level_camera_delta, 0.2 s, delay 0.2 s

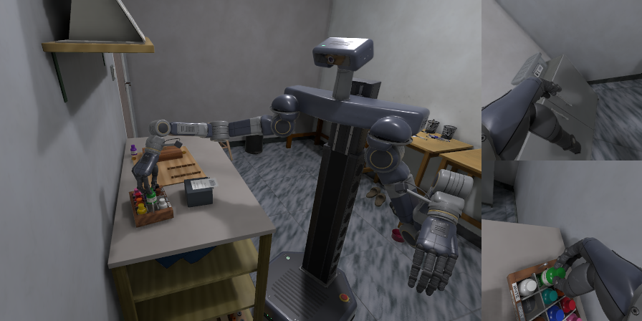R -331 546 850, 0 100 0, -36 0 -93, 12, tips 15 33 124, 24 59 125, 6 61 125, -10 42 56, -22 42 51. L 443 508 453, -12 98 -16, 58 20 79, 96, tips 15 12 123, 21 -106 124, 4 -106 125, -13 -107 122, -28 -104 102. Base. Camera 680, 1 44 90, 100 -3 0

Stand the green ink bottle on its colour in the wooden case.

R499513501500500500488t502519493i498490496m500491496r500500500l500500500 L500500500 B500500500
